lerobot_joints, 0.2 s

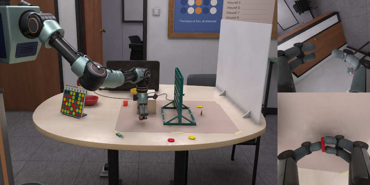R joints 0 51 84 51 -86 130, 409 -538 26, 0 0 -100, -70 -71 0, 2, tips 0 -11 128, 12 8 130, -12 8 130. L joints 40 33 118 1 -100 -1, 603 461 488, 76 50 -42, -57 19 -80, 32, tips 0 25 130, 12 -24 131, -12 -24 131. Torso joints 698. Base. Camera -770 -1266 570, 81 51 -28, 54 -84 0
{"right_j1.pos": -0.5, "right_j2.pos": 51.1, "right_j3.pos": 83.6, "right_j4.pos": 51.3, "right_j5.pos": -85.6, "right_j6.pos": 129.6, "right_grip.pos": 2, "right_thumb_x.pos": 0.0, "right_thumb_y.pos": -11.4, "right_thumb_z.pos": 128.2, "right_index_x.pos": 11.5, "right_index_y.pos": 7.6, "right_index_z.pos": 130.0, "right_middle_x.pos": -11.5, "right_middle_y.pos": 8.5, "right_middle_z.pos": 129.9, "left_j1.pos": 39.9, "left_j2.pos": 32.7, "left_j3.pos": 118.5, "left_j4.pos": 0.6, "left_j5.pos": -100.2, "left_j6.pos": -1.2, "left_grip.pos": 25, "left_thumb_x.pos": 0.0, "left_thumb_y.pos": 24.9, "left_thumb_z.pos": 129.7, "left_index_x.pos": 11.5, "left_index_y.pos": -23.8, "left_index_z.pos": 130.7, "left_middle_x.pos": -11.5, "left_middle_y.pos": -23.9, "left_middle_z.pos": 131.0, "t1.pos": 697.5, "forward.pos": 0.0, "left.pos": 0.0, "turn_left.pos": 0.0}

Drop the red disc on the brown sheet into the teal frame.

{"right_j1.pos": 1.0, "right_j2.pos": 53.9, "right_j3.pos": 87.2, "right_j4.pos": 53.8, "right_j5.pos": -88.6, "right_j6.pos": 128.9, "right_grip.pos": 0, "right_thumb_x.pos": 0.0, "right_thumb_y.pos": -7.6, "right_thumb_z.pos": 127.1, "right_index_x.pos": 11.5, "right_index_y.pos": 3.6, "right_index_z.pos": 128.1, "right_middle_x.pos": -11.5, "right_middle_y.pos": 4.9, "right_middle_z.pos": 128.7, "left_j1.pos": 39.9, "left_j2.pos": 32.7, "left_j3.pos": 118.4, "left_j4.pos": 0.6, "left_j5.pos": -100.1, "left_j6.pos": -1.2, "left_grip.pos": 25, "left_thumb_x.pos": 0.0, "left_thumb_y.pos": 25.6, "left_thumb_z.pos": 129.0, "left_index_x.pos": 11.5, "left_index_y.pos": -23.2, "left_index_z.pos": 130.6, "left_middle_x.pos": -11.5, "left_middle_y.pos": -23.6, "left_middle_z.pos": 130.9, "t1.pos": 697.5, "forward.pos": 0.0, "left.pos": 0.0, "turn_left.pos": 0.0}
